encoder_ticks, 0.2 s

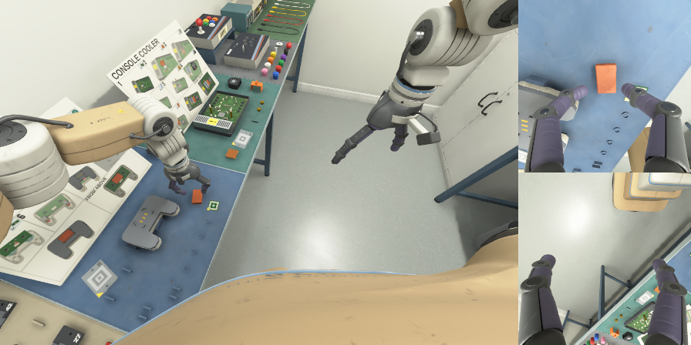R joints -38 136 40 130 -61 21 75, 307 -326 269, 0 0 -100, 0 100 0, 126, tips 0 -74 146, 0 74 147. L joints 79 -2 -108 52 -69 1 -134, 439 106 50, 0 0 -100, -17 -99 0, 44, tips 0 31 146, 0 -30 147. Torso joints 637. Base. Camera 85 -19 633, 53 -14 -84, -25 -97 0
1620,3596,2499,3523,1358,2287,2901,126,0,-74,146,0,74,147,2946,2025,824,2637,1258,2063,522,44,0,31,146,0,-30,147,637,0,0,2048

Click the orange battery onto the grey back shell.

1620,3596,2499,3523,1358,2287,2901,126,0,-74,146,0,74,147,2942,2021,821,2628,1262,2064,518,45,0,31,146,0,-30,147,637,0,0,2048
